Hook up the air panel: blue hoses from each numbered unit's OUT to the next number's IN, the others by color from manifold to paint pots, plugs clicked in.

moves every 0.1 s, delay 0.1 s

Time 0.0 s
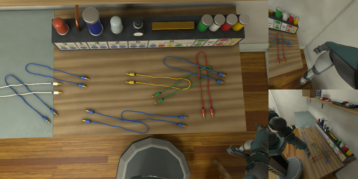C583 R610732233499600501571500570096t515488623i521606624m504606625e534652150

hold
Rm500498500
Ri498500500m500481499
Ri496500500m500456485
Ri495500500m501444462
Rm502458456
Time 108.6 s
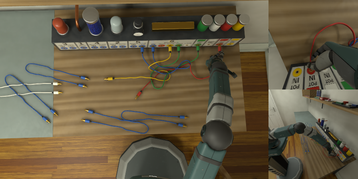C583 R614807334556540573455588486006t516532624i516562625m506544568e572705237

Rt499505500i499497500m500500506
Rt500505500
R501500500i500496500
Rt500504500i500496500
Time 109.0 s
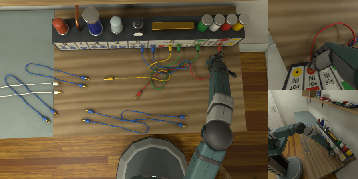C583 R614807334556540573455588486001t515536624i516559625m506544574e572705237

R500500501t500504500i501496500
R500499502t500504500i501496500
R500498503t500502500i500499500
R499497507t500505498i501494498
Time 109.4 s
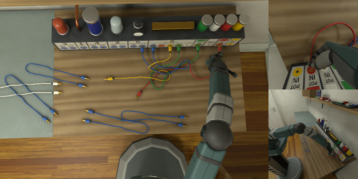C583 R614807335556540573455588486000t516538625i516557626m506544574e572706237

R498497511t500511496i501488496m500500497
R498497514500500501500t501515495i503484494
R498497515m500500497
R498497517m500500497
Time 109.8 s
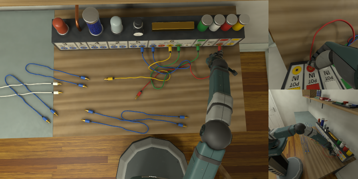C583 R613806337556541572454588486000t519541624i518557626m506544571e572708238

R498497516m500500497
R499497514m500500497
R499497513
R498497513m500500497
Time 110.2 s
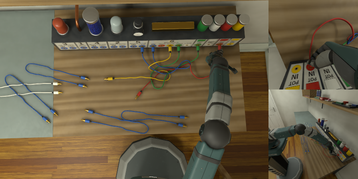C583 R613806339556542572453587485000t521542624i518558626m506544568e571709238

hold
R499498512t495511496m500500498
R499499505t495505497i500488495m500500501
R500500497502500499500t494494499i498499498m500499505
